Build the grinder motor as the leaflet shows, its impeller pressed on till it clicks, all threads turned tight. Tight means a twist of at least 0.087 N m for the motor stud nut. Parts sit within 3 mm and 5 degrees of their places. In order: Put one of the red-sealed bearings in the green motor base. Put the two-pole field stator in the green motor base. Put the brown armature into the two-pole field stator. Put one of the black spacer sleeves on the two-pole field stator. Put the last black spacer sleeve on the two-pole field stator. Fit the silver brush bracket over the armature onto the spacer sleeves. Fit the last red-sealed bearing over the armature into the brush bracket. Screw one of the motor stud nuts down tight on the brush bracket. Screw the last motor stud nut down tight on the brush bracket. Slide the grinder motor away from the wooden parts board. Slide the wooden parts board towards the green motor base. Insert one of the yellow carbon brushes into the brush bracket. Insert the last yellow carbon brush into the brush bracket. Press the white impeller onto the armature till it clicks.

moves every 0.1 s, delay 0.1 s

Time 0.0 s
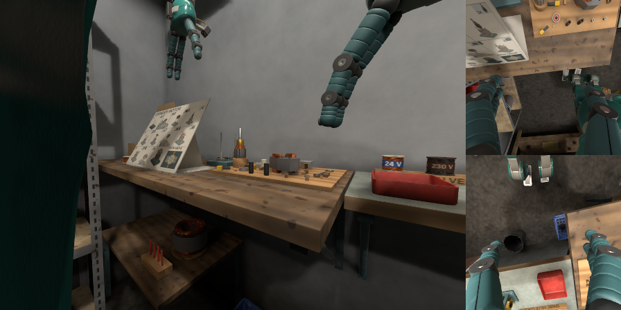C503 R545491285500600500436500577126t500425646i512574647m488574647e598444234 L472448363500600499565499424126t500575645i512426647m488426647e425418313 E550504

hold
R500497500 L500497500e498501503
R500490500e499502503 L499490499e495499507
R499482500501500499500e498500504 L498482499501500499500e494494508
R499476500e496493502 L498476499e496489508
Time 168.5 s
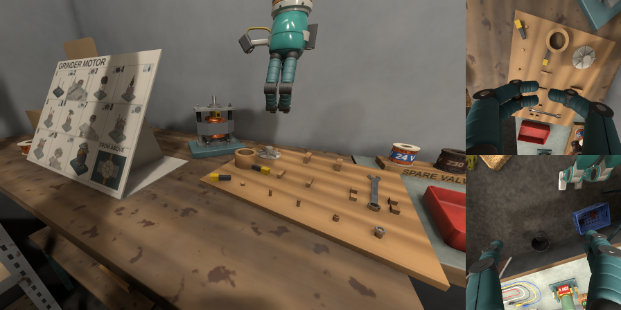C523 R602501199500600500429500571126t500425646i512574647m488574647e593443125 L532513324500600500550500587012t500515629i512486631m488486630e460434330 E544523

L529513458499517500500e536502494
L527522462499516500500e537508494
L522532470500513500500
L517536477500509499500
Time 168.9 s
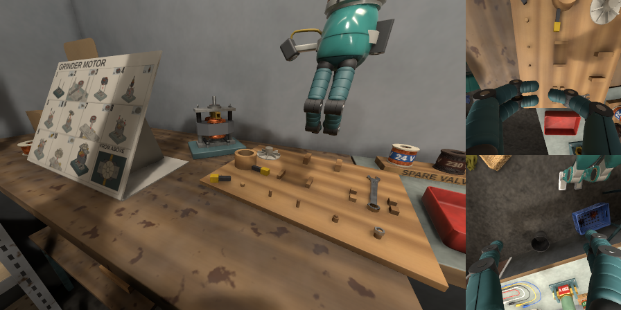C523 R602501199500600500429500571126t500425646i512574647m488574647e593443125 L544522307500600500569500573012t500515629i512486631m488486630e476437327 E544523

L509538485500506500500
L504533493500503500500
L502528498
L501522500
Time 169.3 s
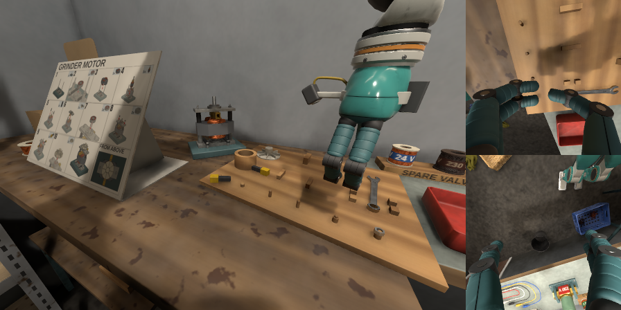C523 R602501199500600500429500571126t500425646i512574647m488574647e593443125 L546537303499600500573501569012t500515629i512486631m488486630e484445327 E544523

L500511500
L500503500
hold
hold
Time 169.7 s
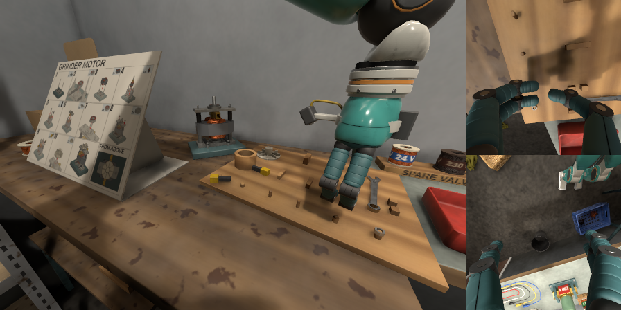C523 R602501199500600500429500571126t500425646i512574647m488574647e593443125 L547540303500600500573500569012t500515629i512486631m488486630e485447327 E544523

hold
L497489502
L495476504
L494469506
L494469506
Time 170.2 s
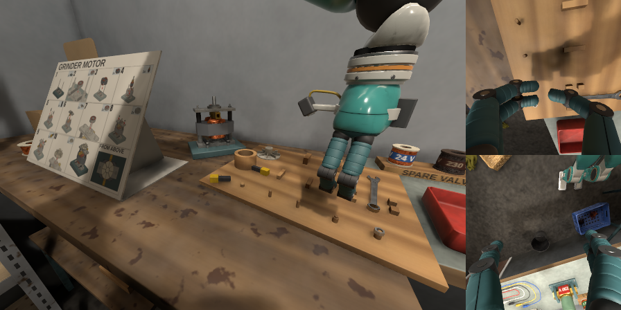C523 R602501199500600500429500571126t500425646i512574647m488574647e593443125 L545531305500600500573500569012t500515629i512486631m488486630e480442328 E544523

L494474505e488484499
L496480505
L498489503
hold
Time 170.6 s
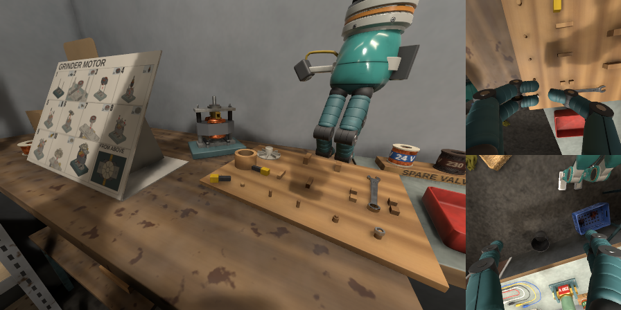C523 R602501199500600500429500571126t500425646i512574647m488574647e593443125 L543523307500600500573500569012t500515629i512486631m488486630e476437328 E544523

hold
hold
hold
L505495492500503500500
L511491483500505500500
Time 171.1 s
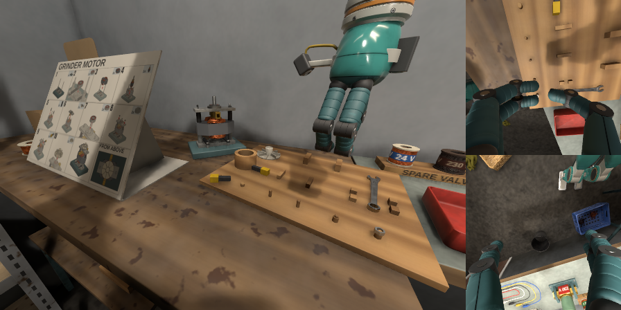C523 R602501199500600500429500571126t500425646i512574647m488574647e593443125 L545521304500600500575500566012t500515629i512486631m488486630e477437327 E544523

L517494473500507500500
L520504467500509500500
L518519471500509500500
L513531479500506500500
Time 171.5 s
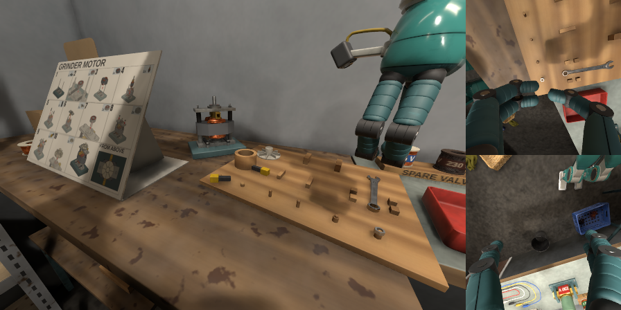C523 R602501199500600500429500571126t500425646i512574647m488574647e593443125 L551524293499600500582500558012t500515629i512486631m488486630e488438323 E544523

L508535489500503500500
L504532495
L501526498e507511499
L500520499500500499500
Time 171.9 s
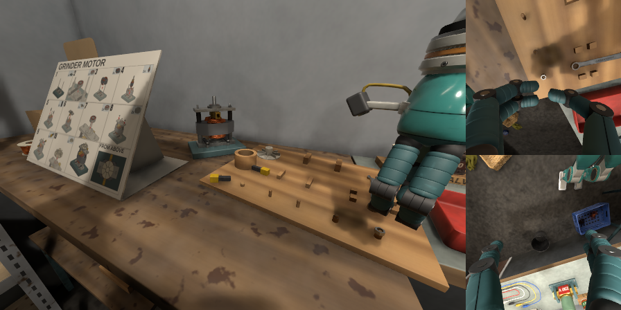C523 R602501199500600500429500571126t500425646i512574647m488574647e593443125 L554538289499600500583501556012t500515629i512486631m488486630e495446321 E544523

L500511500
hold
hold
hold
